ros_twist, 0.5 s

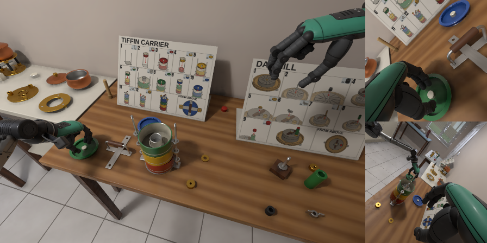R 427 -220 349, 4 25 -97, 17 95 26, 50, tips 15 14 124, 23 79 125, 6 79 125, -10 40 66, -21 39 59. L 487 361 31, 2 6 -100, -94 34 1, 29, tips 15 -25 124, 24 -69 125, 6 -69 126, -10 -40 66, -21 -39 60. Base. Head 0 42. Camera 113 0 541, 70 0 -72, 0 -100 0

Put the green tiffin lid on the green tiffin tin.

right_twist: {linear: {x: 0.000, y: 0.000, z: 0.000}, angular: {x: 0.00, y: 0.00, z: 0.00}}
right_gripper: {position: 0.050}
right_thumb: {thumb_x: 0.000, thumb_y: 0.000, thumb_z: 0.000}
right_index: {index_x: 0.000, index_y: 0.000, index_z: 0.000}
right_middle: {middle_x: 0.000, middle_y: 0.000, middle_z: 0.000}
right_ring: {ring_x: 0.000, ring_y: 0.000, ring_z: 0.000}
right_little: {little_x: 0.000, little_y: 0.000, little_z: 0.000}
left_twist: {linear: {x: 0.001, y: -0.001, z: -0.021}, angular: {x: 0.00, y: 0.00, z: 0.00}}
left_gripper: {position: 0.029}
left_thumb: {thumb_x: 0.000, thumb_y: 0.000, thumb_z: 0.000}
left_index: {index_x: 0.000, index_y: 0.000, index_z: 0.000}
left_middle: {middle_x: 0.000, middle_y: 0.000, middle_z: 0.000}
left_ring: {ring_x: 0.000, ring_y: 0.000, ring_z: 0.000}
left_little: {little_x: 0.000, little_y: 0.000, little_z: 0.000}
cmd_vel: {linear: {x: 0.000, y: 0.000}, angular: {z: 0.000}}
head: {pan: 0.00, tilt: 0.00}
